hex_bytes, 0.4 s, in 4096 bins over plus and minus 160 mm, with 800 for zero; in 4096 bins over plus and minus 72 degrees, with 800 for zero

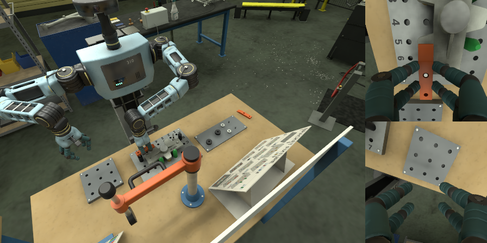R -473 646 433, 0 100 0, -57 0 -82, 40, tips 19 -28 131, 19 28 131, -19 28 131, -19 -28 130. L -227 759 508, -2 100 1, 53 2 -85, 15, tips 19 15 129, 19 -16 130, -19 -16 130, -19 15 130. Base. Camera 862, -4 74 67, 100 5 0

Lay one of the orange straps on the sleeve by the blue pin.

800800800800800800A3D8008008008008008008008008008008008007FF80C879800800800FF9800800800800800800800800800800800800800800800
